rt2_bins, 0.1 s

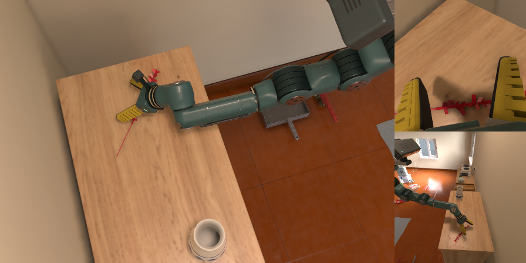R 694 -188 40, 63 -42 -65, -55 -83 0, 92. Camera 662 421 1271, -11 -34 -93, -96 29 1

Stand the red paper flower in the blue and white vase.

0 128 128 123 128 128 128 0
